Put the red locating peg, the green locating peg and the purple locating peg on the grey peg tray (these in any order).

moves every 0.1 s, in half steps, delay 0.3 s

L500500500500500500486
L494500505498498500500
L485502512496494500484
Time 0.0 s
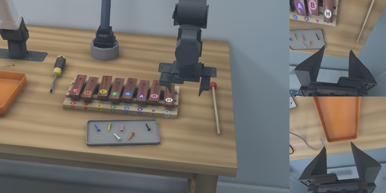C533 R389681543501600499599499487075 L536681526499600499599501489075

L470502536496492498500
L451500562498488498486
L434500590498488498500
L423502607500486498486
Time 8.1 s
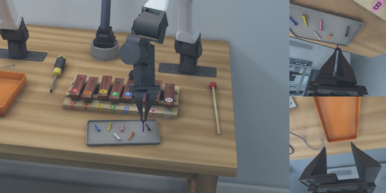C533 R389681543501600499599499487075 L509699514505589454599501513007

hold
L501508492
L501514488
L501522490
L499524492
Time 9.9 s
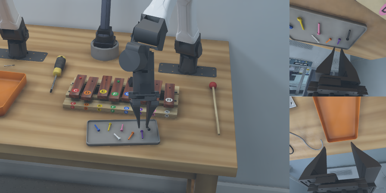C533 R389681543501600499599499487075 L509703512505588453599502513018

L467434622538506500500
L460444645544506501500
L462464661550508498500
L463478669552508498500
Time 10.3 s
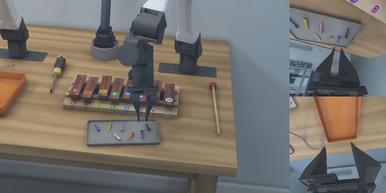C533 R389681543501600499599499487075 L508699515505590456599500512018

L463488669550508498500
L458492664546506499500
L457500654542506499500
L457510638538506500500
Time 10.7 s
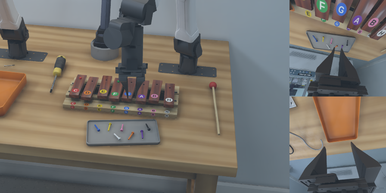C533 R389681543501600499599499487075 L500690535502596473600500505018

L462520613528504501500
L468528588520502502500
L479530561
L488528538506496501500
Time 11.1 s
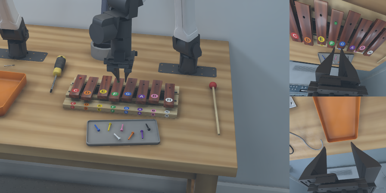C533 R389681543501600499599499487075 L493690556501600493600498498018

L492520517
hold
hold
L494502497500498504500
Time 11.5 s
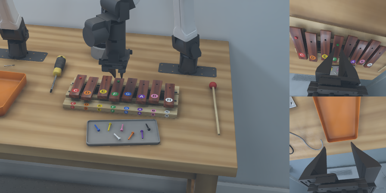C533 R389681543501600499599499487075 L490695568503600502600497495018

hold
L496500500
hold
hold
